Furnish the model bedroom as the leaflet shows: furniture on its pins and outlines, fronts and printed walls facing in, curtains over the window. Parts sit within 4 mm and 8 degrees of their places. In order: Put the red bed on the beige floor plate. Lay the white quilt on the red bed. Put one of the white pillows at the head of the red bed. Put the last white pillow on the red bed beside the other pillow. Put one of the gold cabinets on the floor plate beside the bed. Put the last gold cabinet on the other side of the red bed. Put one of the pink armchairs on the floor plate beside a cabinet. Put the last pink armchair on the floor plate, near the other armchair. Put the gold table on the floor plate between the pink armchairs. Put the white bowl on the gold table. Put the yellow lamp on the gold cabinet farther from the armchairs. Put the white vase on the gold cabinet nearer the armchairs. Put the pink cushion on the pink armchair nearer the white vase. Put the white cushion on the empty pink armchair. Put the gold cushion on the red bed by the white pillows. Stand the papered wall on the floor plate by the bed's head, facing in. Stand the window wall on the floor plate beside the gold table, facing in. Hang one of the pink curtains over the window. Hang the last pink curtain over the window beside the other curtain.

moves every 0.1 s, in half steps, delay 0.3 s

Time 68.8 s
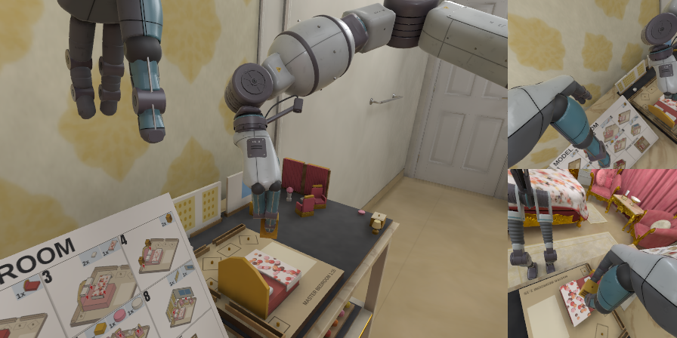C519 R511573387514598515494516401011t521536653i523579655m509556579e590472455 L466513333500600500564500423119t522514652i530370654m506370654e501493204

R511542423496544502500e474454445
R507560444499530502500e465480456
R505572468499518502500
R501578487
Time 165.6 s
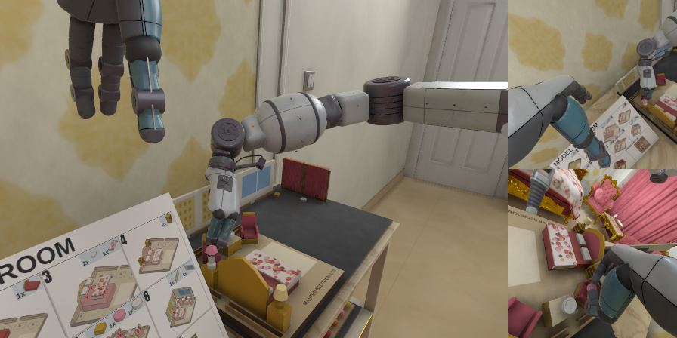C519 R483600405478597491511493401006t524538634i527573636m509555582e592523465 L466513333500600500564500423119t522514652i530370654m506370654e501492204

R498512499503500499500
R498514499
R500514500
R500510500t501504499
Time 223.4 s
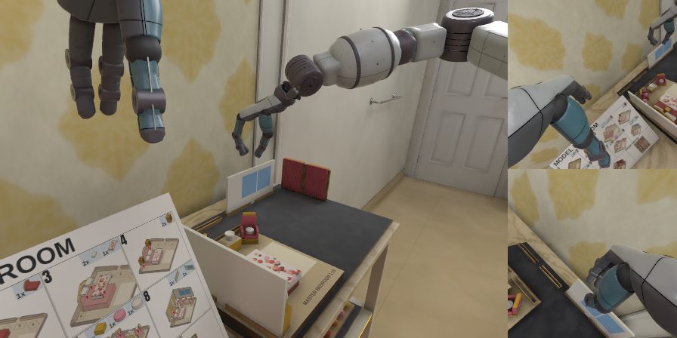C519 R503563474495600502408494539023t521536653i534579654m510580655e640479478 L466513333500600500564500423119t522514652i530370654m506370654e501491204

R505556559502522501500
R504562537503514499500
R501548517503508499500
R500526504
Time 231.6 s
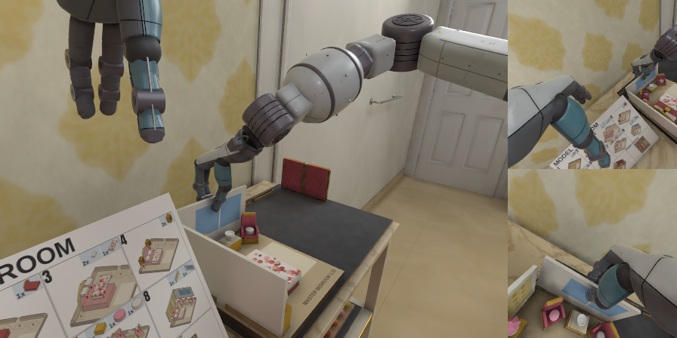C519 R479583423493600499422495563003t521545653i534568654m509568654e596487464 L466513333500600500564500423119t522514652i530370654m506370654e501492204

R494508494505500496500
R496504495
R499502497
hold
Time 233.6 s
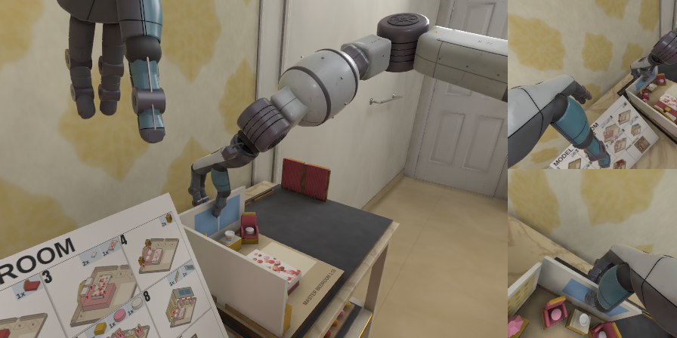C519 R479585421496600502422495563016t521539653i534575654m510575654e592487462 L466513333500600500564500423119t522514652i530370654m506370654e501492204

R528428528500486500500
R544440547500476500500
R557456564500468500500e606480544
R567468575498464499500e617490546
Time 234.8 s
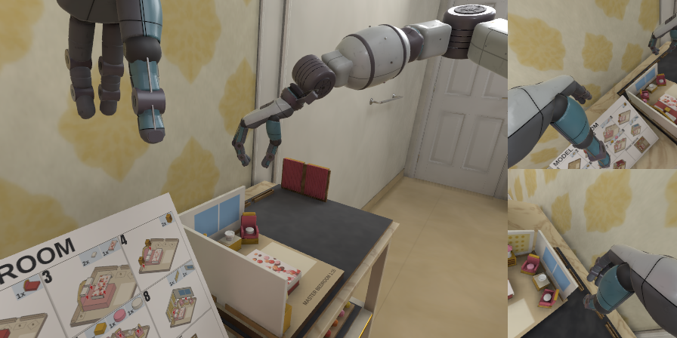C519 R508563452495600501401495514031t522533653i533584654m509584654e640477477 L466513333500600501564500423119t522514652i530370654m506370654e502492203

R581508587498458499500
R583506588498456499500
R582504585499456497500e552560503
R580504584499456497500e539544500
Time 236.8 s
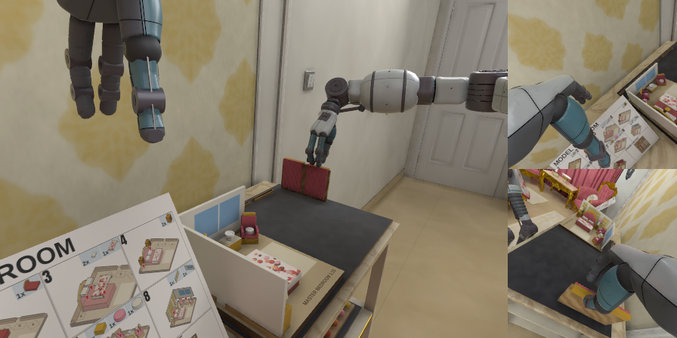C519 R562580510497600496437495422031t522533653i533584654m509584654e674514482 L466513333500600500564500423119t522514652i530370654m506370654e501492204

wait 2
R500516500498500499500
R499530502497500498500
R499540502
R499532502
R500522500
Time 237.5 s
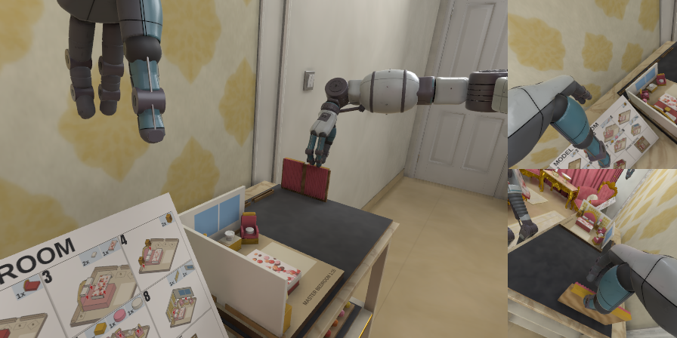C519 R562581510497600496437495422031t522533653i533584654m509584654e674515482 L466513333500600500564500423119t522514652i530370654m506370654e501492204

hold
hold
Rt500502500i500499500m500499500
Rt500506500i500495500m500496500
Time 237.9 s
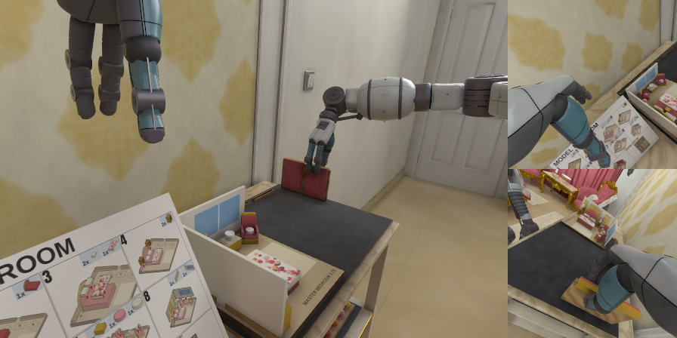C519 R562588510498600495437494422031t522533653i533584654m509584654e672518483 L466513333500600500564500423119t522514652i530370654m506370654e501492204

R500500500
Rt500505500i500495500m500496500
Rt500505500i500495500m500496500
Rt500505500i500495500m500496500
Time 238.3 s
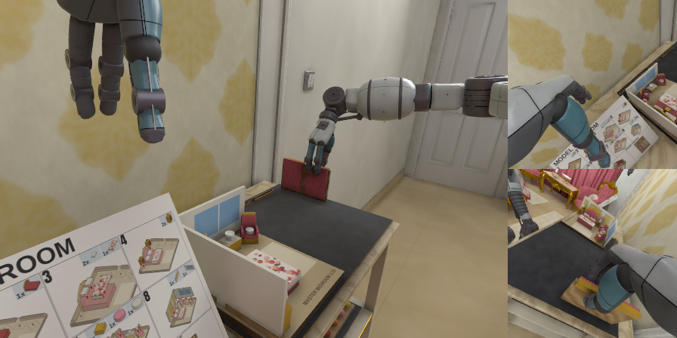C519 R562588510498600495437495422028t522535654i533582655m509583654e672518483 L466513333500600500564500423119t522514652i530370654m506370654e501492204

Rt500505500i500495500m500496500
Rt500500499i500498500m500496500
Ri500500499m500495500
Rt500508498i500496499m500498499
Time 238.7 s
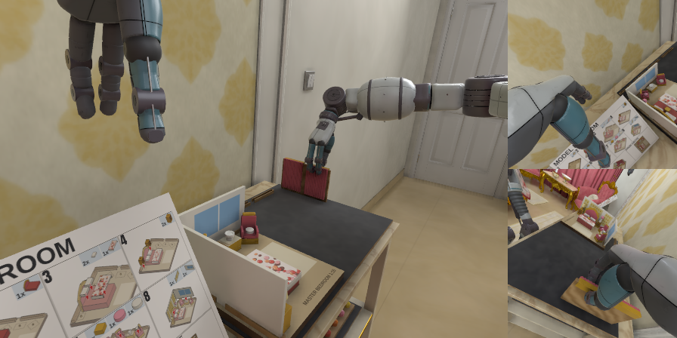C519 R562588510498600495437495423016t522540654i533576655m509577654e672518483 L466513333500600500564500423119t522514652i530370654m506370654e501492204

Rt501516496i499494498m500497498
Rt502521494i499491498m500495497
hold
Rt502518495
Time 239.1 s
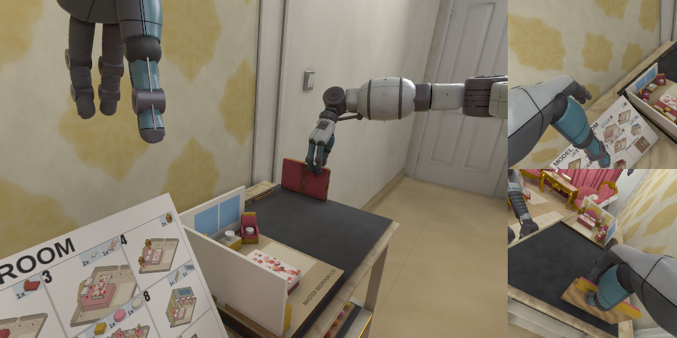C519 R562588510498600495437495423015t522539653i534575654m509574655e672518483 L466513333500600500564500423119t522514652i530370654m506370654e501492204

Ri498491497
hold
hold
R498474499e503484499
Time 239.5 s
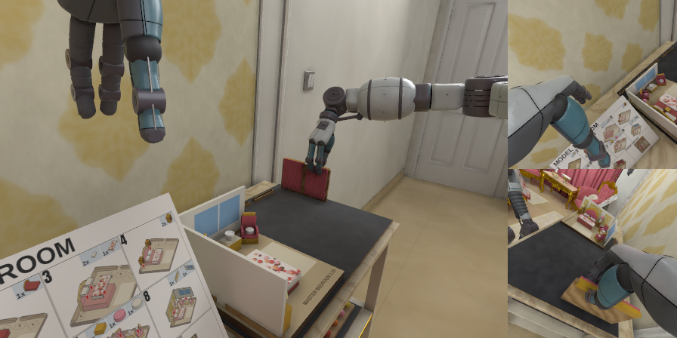C519 R562588510498600495437494423012t522542653i534574655m509575654e672518483 L466513333500600500564500423119t522514652i530370654m506370654e501492204

R497448498e503474499
R490424489500496500500e495466501
R483422478500490500500e487470502
R467424465500482500500e473472503
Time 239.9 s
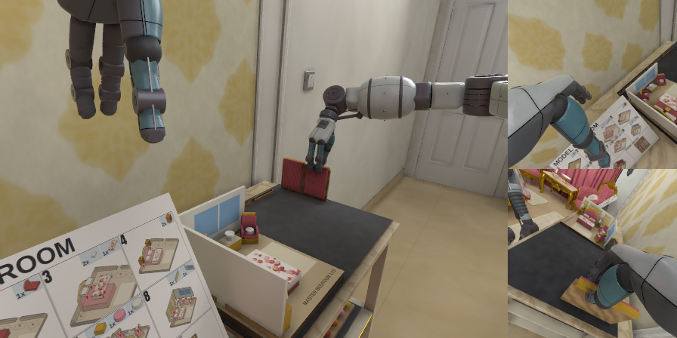C519 R562585510498600495437495423012t522542654i534574655m509575654e672518483 L466513333500600500564500423119t522514652i530370654m506370654e501492204

R454432452500476500500e456474504
R442444440500470500500e439478506
R436452432500466500500e428478504
R429460423500464500500e420482502
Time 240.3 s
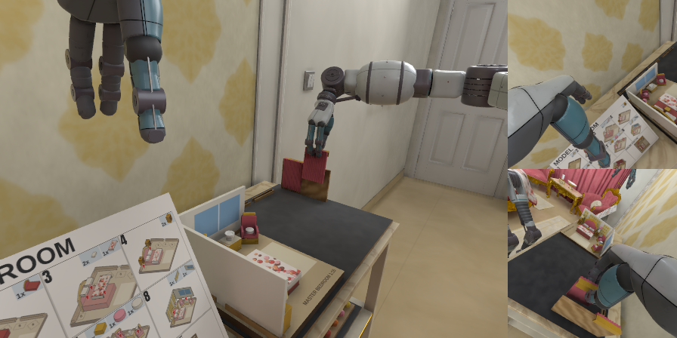C519 R558569505498600495444494417012t522542654i534574655m509575654e670511483 L467513333500600500564500423119t522514652i530370654m506370654e501492204

R425460419500462500500e410480498
R424468416498460499500e403488496
R422468417498458499500e397486490
R422472417500458500500e397488486
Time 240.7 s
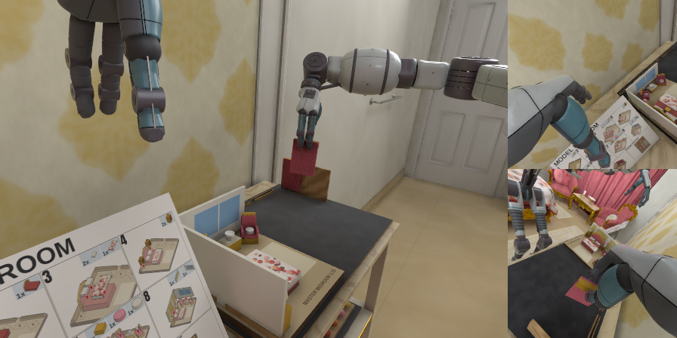C519 R544559491498600495465495406012t522542654i534574655m509575654e657507484 L466513333500600500564500423119t522514652i530370654m506370654e501492204

R420468416499458502500e394480479
R422474412497460501500e390486474
R421470414500460500500e387486468
R421470414500458500500e386488461
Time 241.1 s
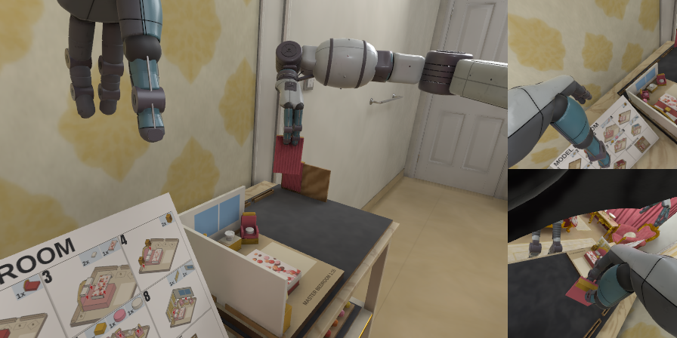C519 R529553474500600495494495400012t522542654i534574655m509575654e637504482 L466513333500600500564500423119t522514652i530370654m506370654e501492204

R421472414500458500500e386488454
R423472415500460500500e387486447
R423472415500460500500e388484438
R424478416499460502500e386486433
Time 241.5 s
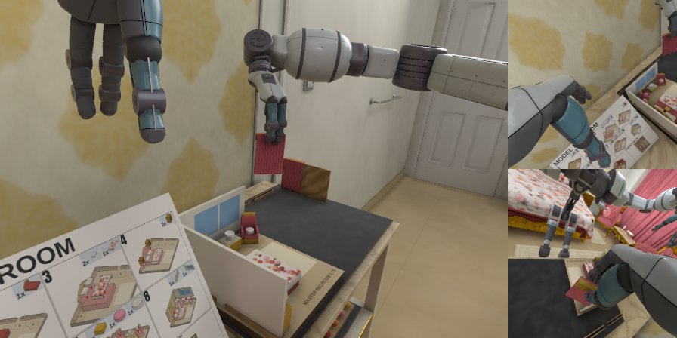C519 R513547456501600493523493403012t522542654i534574655m509575654e614501476 L466513333500600500564500423119t522514652i530370654m506370654e501492204

R423482418499460502500e393488425
R427494420502462501500e398492421
R427500422502462501500e399484412
R433514425500464500500e409472407
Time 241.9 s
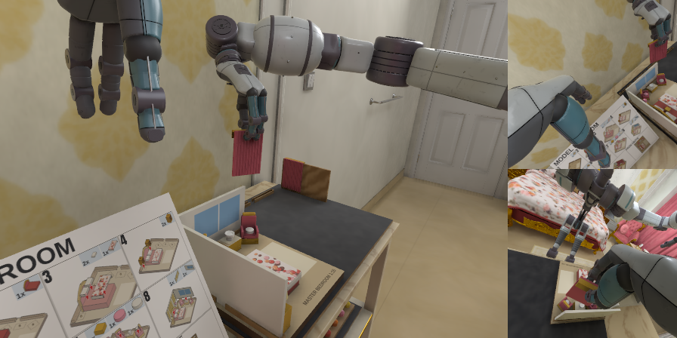C519 R498542439502600493549493413012t522542654i534574655m509575654e591498464 L466513333500600500564500423119t522514652i530370654m506370654e501492204

R440528432500468500500e418468407
R453544446502474501500e435488425
R464562463502480501500e454522448
R479574481t503517495m499493497e474550480 Le502496497
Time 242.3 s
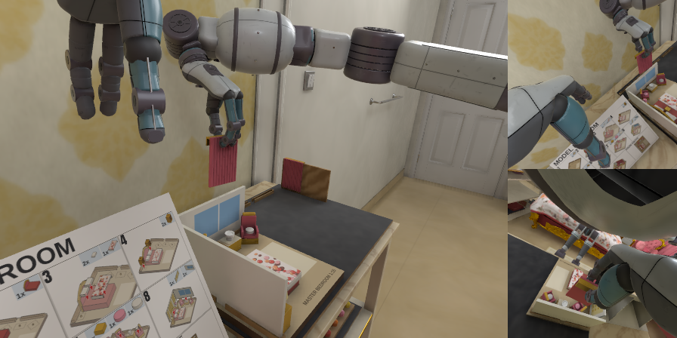C519 R484543424504600493570492429012t522542654i534574655m509575654e570495446 L466513333500600500564500423119t522514652i530370654m506370654e501492204

R492576493
R499564502501500503500
R503564499
R501532498
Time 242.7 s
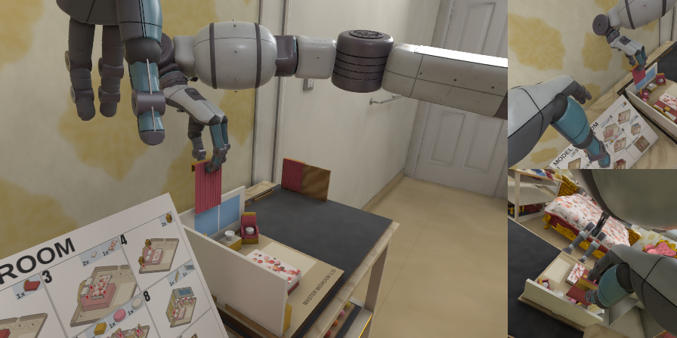C519 R477556416505600494578492438012t522542654i534574655m509575654e560499434 L466513332500600500564500423119t522514652i530370654m506370654e501493204

R499512497
hold
hold
hold
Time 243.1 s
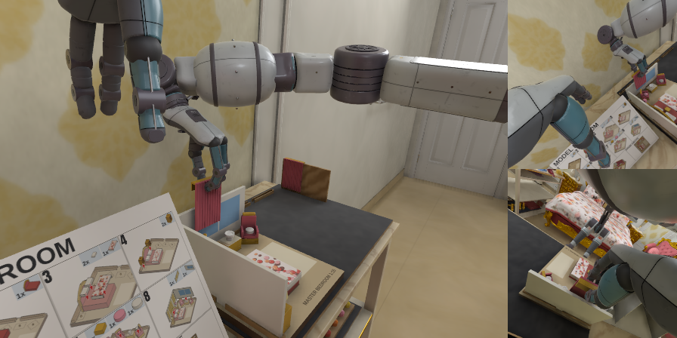C519 R477566417504600494578493438012t522542654i534574655m509575654e560506436 L466513333500600500564500423119t522514652i530370654m506370654e501492204

hold
R497506505501500498500
R495516509502500497500
R494528506502500497500e493532489
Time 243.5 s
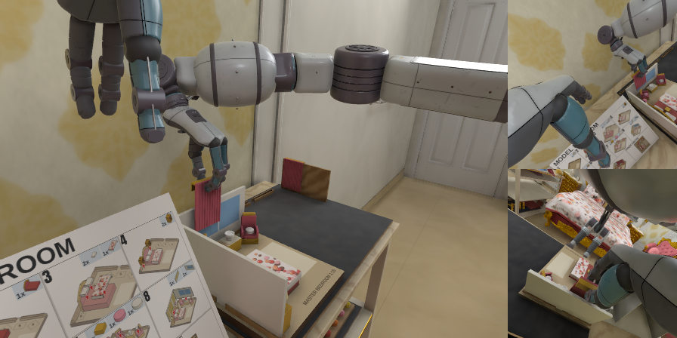C519 R477566416504600494578493438012t522542654i534574655m509575654e560506436 L466513333500600500564500423119t522514652i530370654m506370654e501492204

R498536503
R500538500
R500532500
R500518500502500501500
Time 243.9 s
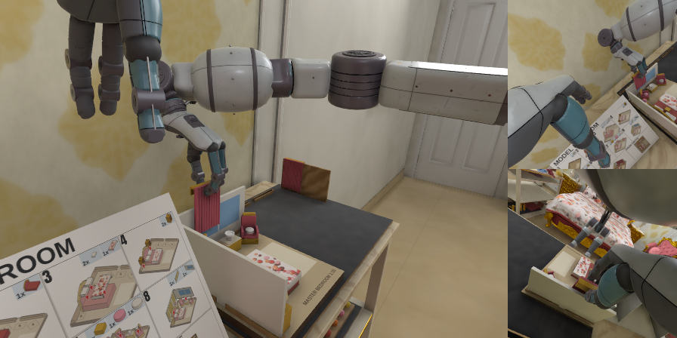C519 R476570417506600495578492438012t522542654i534574655m509575654e558509434 L466513333500600500564500423119t522514652i530370654m506370654e501492204

hold
R500500500t503516495i498490496
hold
hold
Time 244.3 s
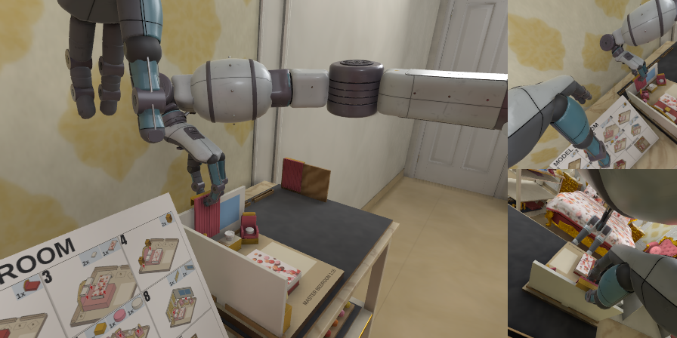C519 R476575418506600496578493437012t522542654i534574655m509575654e558513434 L466513333500600500564500423119t522514652i530370654m506370654e501492204

R500502500
R497504501
R497506501
R497506501
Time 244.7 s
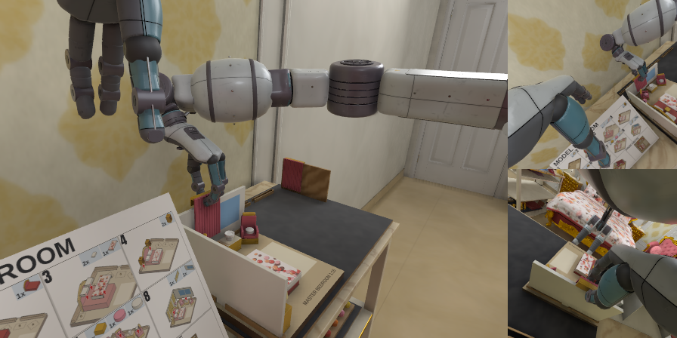C519 R476575418506600496578493437012t522542654i533574654m509575654e558513434 L466513333500600500564500423119t522514652i530370654m506370654e501492204

R500508500
R500510500
R500512500501500498500
R500510500503500499500
